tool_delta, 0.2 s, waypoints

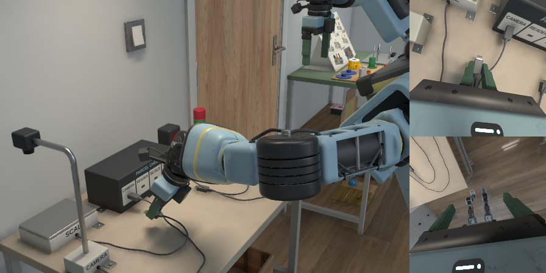R 321 299 1333, 0 100 0, 63 0 78, 110. L -130 574 940, -46 86 22, 43 0 90, 18. Base. Camera 628, -1 38 93, 100 2 0

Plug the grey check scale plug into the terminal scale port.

R500500500 L517542492498500504482 B500500500
